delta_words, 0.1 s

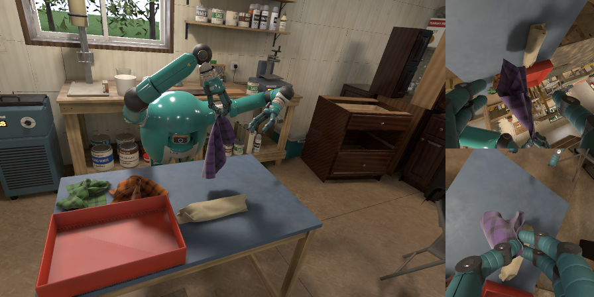R 35 325 932, 41 91 2, 77 -34 -55, 0, tips 0 -6 143, 12 7 144, -12 5 146. L 210 419 1043, -56 61 -56, 42 -38 -83, 86, tips 0 52 146, 12 -51 147, -12 -51 147. Base. Camera 689, 5 46 89, 99 -11 0

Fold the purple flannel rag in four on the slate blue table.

R left 6 near 6 tipaway 3 cw 3 tipright 1t500516492i500488495m500485492 L left 10 down 9 away 2 tipaway 2 ccw 2 tipleft 7 open 2t500500500i500500500m500499500 B500500500
